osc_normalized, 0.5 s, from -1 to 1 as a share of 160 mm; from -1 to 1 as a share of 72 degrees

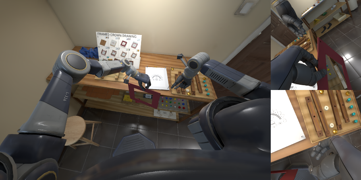R 391 -362 952, -9 52 -85, 24 -81 -53, 21, tips 15 28 125, 24 65 126, 6 65 125, -10 40 66, -21 39 60. L 456 -178 903, -14 -17 -98, 36 91 -21, 1, tips 31 -37 124, 22 -56 126, 6 -50 122, -10 -43 56, -22 -42 51. Base. Head -13 57. Camera 101 -18 1472, 52 -12 -84, -22 -97 0

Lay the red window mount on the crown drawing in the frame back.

[-0.019, 0.265, 0.085, -0.164, -0.030, 0.225, 0.56, 0.000, 0.000, 0.000, 0.000, 0.000, 0.000, 0.000, 0.000, 0.000, 0.000, 0.000, 0.000, 0.000, 0.000, 0.000, 0.000, 0.000, 0.000, 0.000, 0.000, 0.000, 0.99, 0.000, 0.000, 0.000, 0.000, 0.000, 0.000, 0.000, 0.000, 0.000, 0.000, 0.000, 0.000, 0.000, 0.000, 0.000, 0.000, 0.000, 0.000, 0.000, 0.000]
